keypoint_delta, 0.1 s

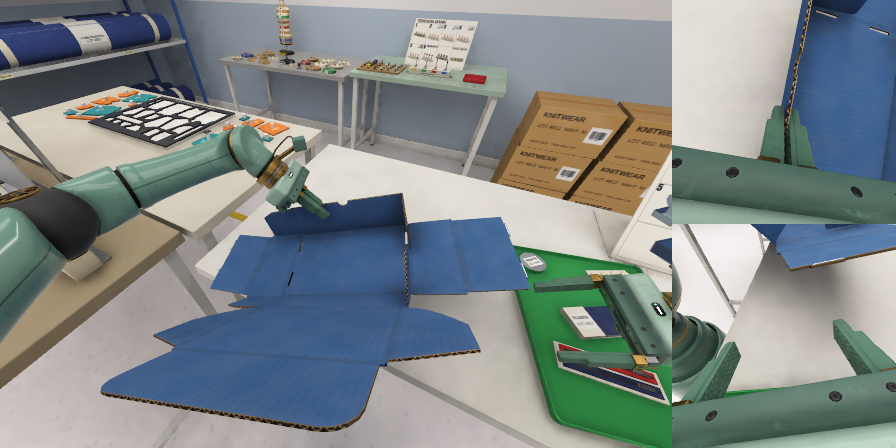R 338 382 185, -86 47 20, 18 -9 98, 98. L -27 377 429, 74 66 -14, -17 -1 -99, 3. Base. Head 7 44. Camera 1286, 0 69 72, 100 0 0

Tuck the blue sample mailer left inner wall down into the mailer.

R495502502 L504501500502498505501498496 B500500500
